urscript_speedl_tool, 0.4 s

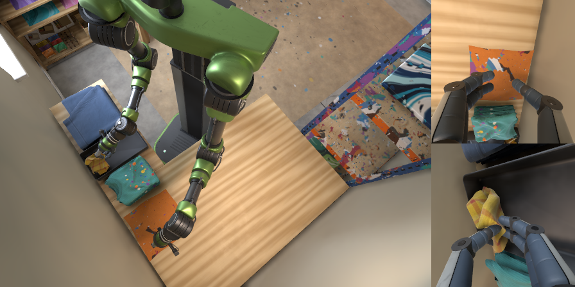R -472 1329 333, -40 87 -30, 69 50 52, 0, tips 0 -11 144, 12 1 145, -12 1 146. L -132 1212 -54, -8 99 -6, -82 -10 -57, 30, tips 0 24 146, 12 -23 147, -12 -23 146. Base. Camera 1399, 7 95 30, 100 -7 0

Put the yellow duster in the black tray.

speedl(in_tool([0.001, 0.023, 0.000, 0.04, 0.01, -0.01]), a=5) # right
rq_move(255) # right
set_thumb([0.000, 0.000, 0.000]) # right
set_index([0.000, 0.000, 0.000]) # right
set_middle([0.000, 0.000, 0.000]) # right
speedl(in_tool([0.000, 0.000, 0.000, 0.00, 0.00, 0.00]), a=5) # left
rq_move(195) # left
set_thumb([0.000, 0.000, 0.000]) # left
set_index([0.000, 0.000, 0.000]) # left
set_middle([0.000, 0.000, 0.000]) # left
set_base([0.000, 0.000, 0.000])
